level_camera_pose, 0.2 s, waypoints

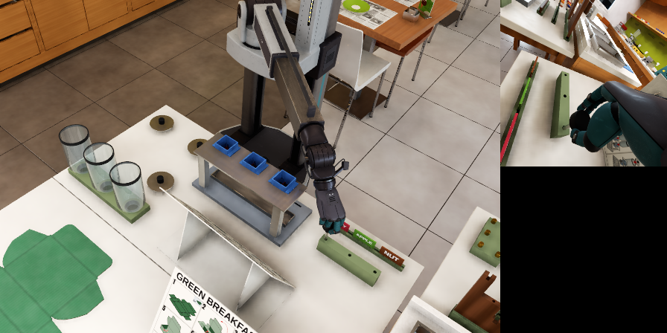R 314 1151 842, 0 100 0, 36 0 -93, 33, tips 15 20 122, 24 67 123, 6 68 123, -8 29 68, -16 30 59. Base. Camera 2067, 4 73 68, 100 -6 0
R579788461500600500536500407033t500500500i500500500m500500500r500500500l500500500 B500500500

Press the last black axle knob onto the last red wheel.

R579784463493600498541501409018t501512498i499494499m500494499r500500496l500501498
